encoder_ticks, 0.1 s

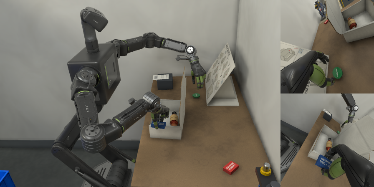R joints 56 63 -63 124 92 -62 -27, 361 -153 128, -1 0 -100, 17 98 0, 31, tips 15 21 124, 24 67 126, 6 68 125, -10 43 55, -22 42 51. L joints 81 59 -94 74 120 -55 -59, 537 326 96, 0 0 -100, -48 88 0, 57, tips 15 -11 125, 23 -83 126, 6 -83 125, -10 -40 66, -21 -39 60. Torso joints 385. Base. Camera 570 -1181 884, -23 85 -48, 97 21 -11
2689,2760,1335,3453,3092,1344,1746,31,15,21,124,24,67,126,6,68,125,-10,43,55,-22,42,51,2973,2720,981,2893,3418,1423,1376,57,15,-11,125,23,-83,126,6,-83,125,-10,-40,66,-21,-39,60,385,0,0,2048

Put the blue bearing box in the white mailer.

2712,2677,1315,3427,3093,1317,1725,17,16,35,122,23,61,124,6,63,124,-10,44,55,-21,41,52,2974,2721,981,2894,3418,1423,1376,57,15,-11,125,23,-83,126,6,-83,125,-10,-40,66,-21,-39,60,385,0,0,2048
